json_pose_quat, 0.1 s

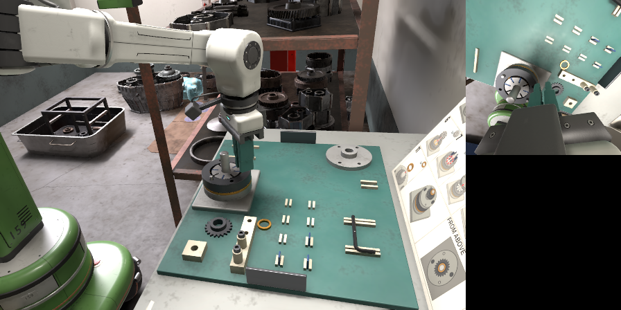R 762 -78 131, 0 1 -100, 56 -83 -1, 9. Base. Camera 893 -651 507, -22 83 -52, 97 21 -8
{"arm": {"position": [0.762, -0.078, 0.131], "rotation": [0.003, -0.956, -0.294, 0.001], "gripper": 0.009}, "base": [0.000, 0.000, 0.000]}

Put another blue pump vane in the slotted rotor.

{"arm": {"position": [0.814, -0.112, 0.109], "rotation": [0.002, -0.891, -0.453, 0.000], "gripper": 0.010}}
